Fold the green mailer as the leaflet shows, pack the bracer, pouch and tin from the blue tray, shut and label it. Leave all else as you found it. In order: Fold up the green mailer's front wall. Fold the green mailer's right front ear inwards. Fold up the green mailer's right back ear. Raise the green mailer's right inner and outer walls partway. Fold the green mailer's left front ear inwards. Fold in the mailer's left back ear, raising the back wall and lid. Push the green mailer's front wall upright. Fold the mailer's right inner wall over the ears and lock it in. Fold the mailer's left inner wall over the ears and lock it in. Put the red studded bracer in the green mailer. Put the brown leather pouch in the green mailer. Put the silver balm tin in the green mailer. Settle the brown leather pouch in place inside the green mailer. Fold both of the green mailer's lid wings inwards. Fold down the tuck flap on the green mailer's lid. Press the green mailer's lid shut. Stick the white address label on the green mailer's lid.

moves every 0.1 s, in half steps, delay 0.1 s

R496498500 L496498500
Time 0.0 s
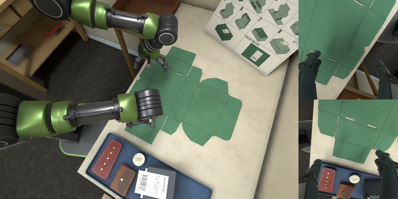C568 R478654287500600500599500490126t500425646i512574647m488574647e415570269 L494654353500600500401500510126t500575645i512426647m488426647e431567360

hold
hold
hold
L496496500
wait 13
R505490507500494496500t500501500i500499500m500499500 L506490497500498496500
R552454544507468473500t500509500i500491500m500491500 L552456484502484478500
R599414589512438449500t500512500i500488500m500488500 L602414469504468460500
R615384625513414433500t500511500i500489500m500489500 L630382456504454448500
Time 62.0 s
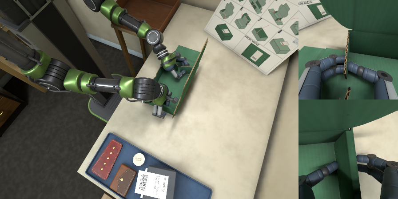C568 R509674305518593468452480415037t500470629i512524630m488524630e406616324 L539674356580555477467509406000t500505624i512491631m488491629e431617431

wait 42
R498500496502498498500
R498500496515494494500
R496498496530490487500
R496498496542486481500
R496496496549482477500t500504500i500499500m500499500
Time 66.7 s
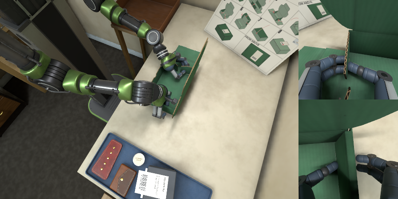C568 R509674305522594475453488412037t500470629i512524630m488524630e405616323 L539674356580555477467509406000t500505624i512491631m488491629e431617431

R494496495551482473500t500504499i500498500m500498500
R494496495551482473500t500505499
R495496493551482473500t500506498i500497499m500497499
R495496493549484475500t500506498i500497499m500497499
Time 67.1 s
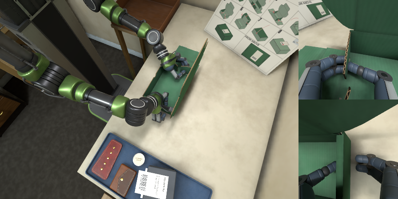C568 R509674305536593505463519409034t500472629i512523630m488523630e404616321 L539674356580555477467509406000t500505624i512491631m488491629e431617431

R497496492543486479500t500507497i500497499m500497499
R499494492532488481500t500508497i500497499m500497499
R501496492509496491500t500509497i500497500m500497500
R505498494484506498500i500497500m500497500
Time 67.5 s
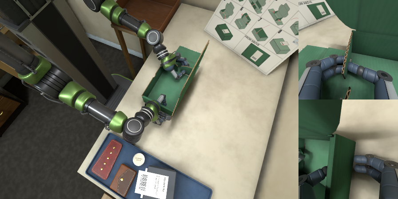C568 R508674306545584530475544414030t500473629i512520629m488519629e407615317 L539673356580555477467509406000t500505624i512492631m488491629e431617431

R506500497467512506500t500510496i500497500m500498500
R504502496458516512500t500511495i500497499m500497499
R502504496454518515500t500511496i500497499m500497499
R501508494454520515500i500497499m500497499
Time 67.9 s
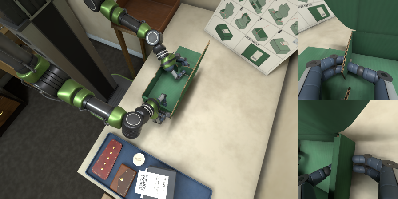C568 R509674305544588516470531410024t500476628i512516629m488517628e404616320 L539673356581554478467512406000t500505624i512492631m488491629e432617431

R501508494454520515500t500510497i500497499m500497499
R499510492460518512500i500496499
R499508492477510504500i500496498m500498499
R499506490499500494500i500495498m500497499
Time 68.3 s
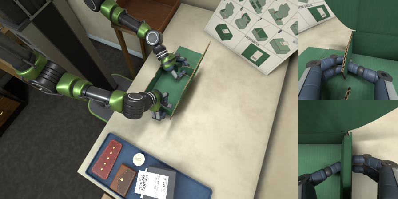C568 R509674305536592487458504409018t500480625i512516629m488514628e400617323 L539673356581554478467511406000t500505624i512492631m488491629e432617431

R497504490511494487500t500508498
R497502490516492486500t500509498
R499502490511494489500t500510497i500495497m500496499
Rt500511496
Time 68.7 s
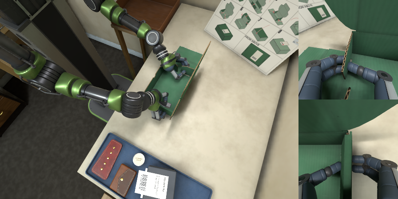C568 R509674305541591489459508409018t500479626i512515629m488514628e398617324 L539673356581554478467511406000t500505624i512492631m488491629e432617431

Rt500512495i500495497m500496498
Rt500513494i500494497
hold
Rm500495498
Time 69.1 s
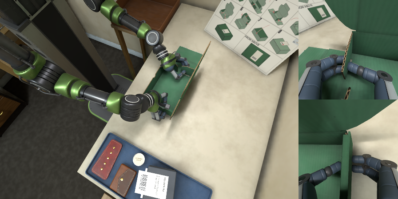C568 R509674305543590492461511409018t500479626i512515629m488513628e398617324 L539673356581554478467511406000t500505624i512492631m488491629e432617431

Rt500514493i500493496
Rm500495497
Rt500514492m500494497
Rt500514492i500492496
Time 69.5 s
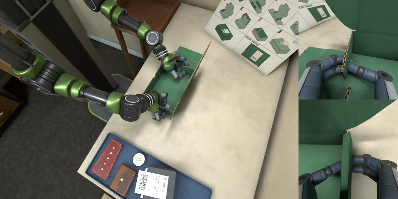C568 R509674305543590492461510409017t500480626i512515629m488513628e398617324 L539673356581554478467511406000t500505624i512492631m488491629e432617431

Rt500514492
Rt500514492i500492496m500494497
Rt500516491i500489495m500491496
R500502496508496499500t500516492
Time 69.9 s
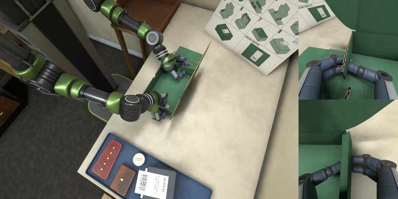C568 R509674305543590492461510409015t500481625i512514628m488513627e398617324 L539673356581554478467512406000t500505624i512492631m488491629e432617431

R502502500522490498500
R504502504537484496500t500514493i500489495m500491496
R503500506547480493500i500488496m500490497
R503500506537486494500t500512493
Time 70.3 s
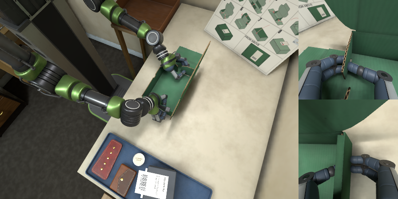C568 R509674304543590502464519409007t500487624i512512627m488511627e400617322 L539673356581554478467511406000t500505624i512492631m488491629e432617431

R503504506508498505500t500513492i500489497m500490496
R503506508476508514500
R503508508458516519500t500515490
R501510508454518519500
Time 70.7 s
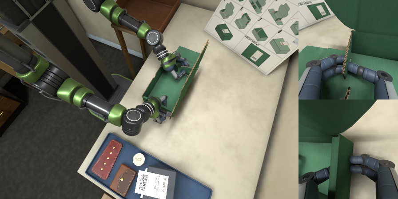C568 R509674305542590510467526409008t500486626i512512627m488511627e403616320 L539673356580555477467509406000t500505624i512492631m488491629e431616431

R501512506458518516500
R501510506471510509500t500511493i500489496m500489495
R500506504494500497500
R500502504511492489500
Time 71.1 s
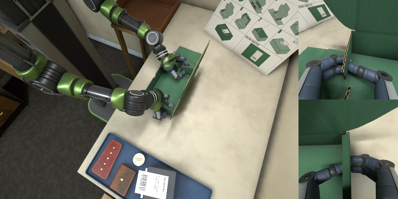C568 R509675304533593483456499410004t500490623i512512628m488511628e401617323 L539673356581554478467512406000t500505624i512492631m488492629e432617431

R500500504522488484500t500509495i500488494
R500498504520490484500
hold
R502500504507496495500
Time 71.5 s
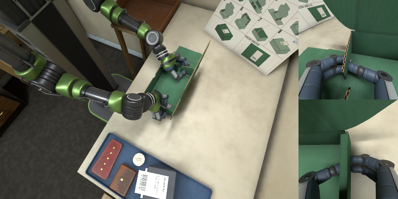C568 R509674305540591491460509409006t500489625i512512629m488511628e399617323 L539673356581554478467512406000t500505624i512492631m488492629e431617431

hold
hold
hold
hold
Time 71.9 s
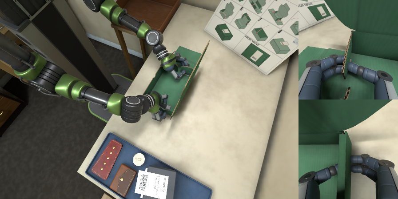C568 R509674305542591494461512409006t500489625i512512629m488511628e399617323 L539673356581554478467510406000t500505624i512492631m488491629e431617431

R500500502489502491500
R498500498474506481500
R498500498467510474500
R498498500467510472500t500513492i500486493m500487494
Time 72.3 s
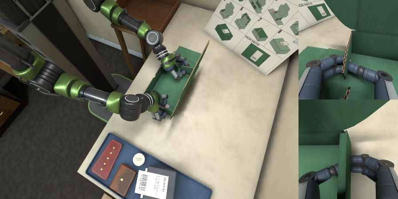C568 R509674304545588488460508409005t500488625i512511629m488510628e396617324 L539673356581554478467511406000t500505624i512492631m488491629e431617431

R498504500475508475500
R498510500484504482500
R498518500493500489500
R498526500
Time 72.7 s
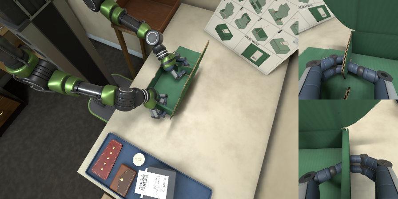C568 R509674304555578471455499411004t500489625i512510631m488510628e389618327 L539673356581554478467512406000t500505624i512492631m488492629e431617431

R498532500
R498538500t500510495i500490494m500491497
R498540500t500503498i500496498m500497499
R498542500t500499500i500501500m500500501
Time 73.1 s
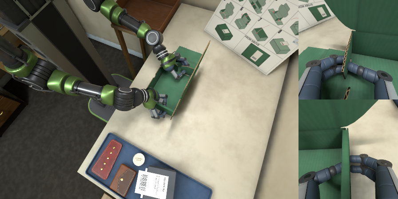C568 R510674304557577471455499411004t500489625i512510630m488510627e389617327 L539673356581554478468510406000t500505624i512492631m488491629e432616431

R496542500498498498500t500498501i500502501m500502500
Rt500498501i500503501m500503500
R500540498
R500544498t500499500
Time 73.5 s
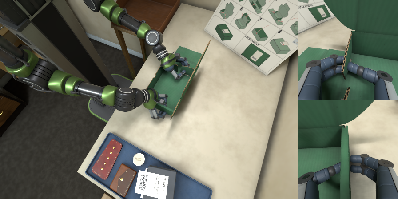C568 R509675304554579472455499411008t500486625i512512631m488511628e390617327 L539673356581554478467512406000t500505624i512492631m488492629e432617431

R500546498
R502550498
R502550500t500500499
R504504496500500500500t500501499m500499500 L504504496500500500500
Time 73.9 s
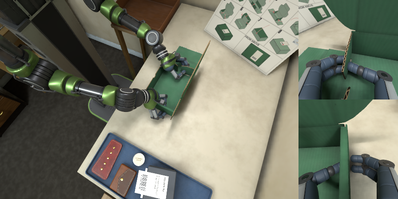C568 R509676304552581472455499411011t500485626i512513631m488513628e391617327 L539673356582554478467512406000t500505624i512492631m488492629e432617431

Lt500487492i500515490m500514492
hold
Rt500502499
hold
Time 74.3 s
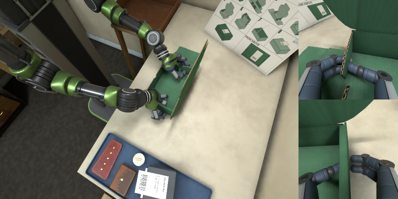C568 R509676303549583474455499411011t500485625i512513631m488512628e392618326 L540674356580556480468512406000t500504624i512492631m488491630e432617431

hold
R498504502498500496500m500501500 L498498500497500494500
R498504502 L500496498495500491500
L500496498495500491500
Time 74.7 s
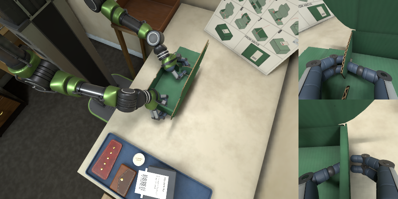C568 R510675303551582473455499411010t500485625i512513631m488512628e391618326 L540673356581555479467512406000t500504625i512492631m488491630e432617431

L502496498493500489500
hold
L500498498
hold
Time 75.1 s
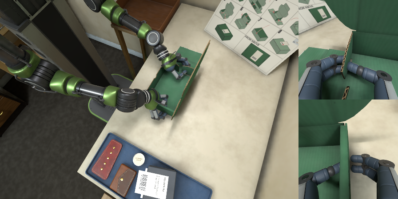C568 R509675303551581473455499411010t500485625i512513631m488513628e391618326 L540673356582553478468511406000t500504625i512492632m488491630e432617431

Rt500495505i500495500m500499503
Rm500498503 L500500498
Ri500494499
Rt500498501i500497499m500496500
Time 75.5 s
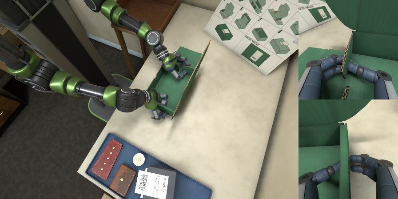C568 R509675303551581473455499411012t500482628i512510631m488512630e391618326 L540673356582553478468511406000t500504625i512492632m488491630e432617431

R500504502i500500499m500495500
Rm500495500
Rm500495500
Rt500505498i500496498m500497498
Rt500512493i500490495m500493494
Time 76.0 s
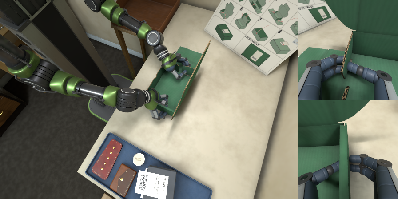C568 R509675303551581473454499411012t500480629i512510631m488508631e391618326 L540673356582553478468511406000t500504625i512492632m488491630e432617431

Rt500518488i500486492m500488491
Rt500516489i500486491m500487491
Rt500515490i500485491m500486491
Ri500484491
Rt500514491
hold
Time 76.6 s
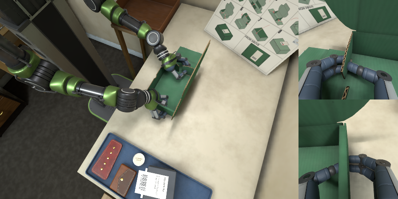C568 R509675303551581472454499411004t500486627i512508630m488507630e391618326 L540672356582553478468511406000t500504625i512492632m488491630e432617431

Rm500486491
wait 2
R498510504495504489500
R495516506492508481500
R495522506490508481500
R495532506t500512492i500489493m500489493
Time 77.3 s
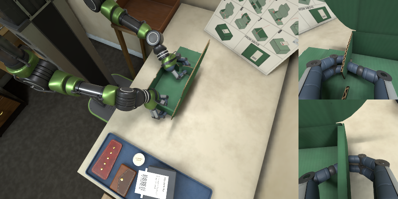C568 R509675303553579470451500413004t500486627i512507631m488507630e390618327 L540672356583552478468511406000t500504625i512492632m488491630e432617431

R495536506491502487500t500504498i500496498m500496498
R495538506t500499500i500501500m500501500
R495538506490500485500t500498500i500503500m500502500
Rt500498500i500504500m500504500
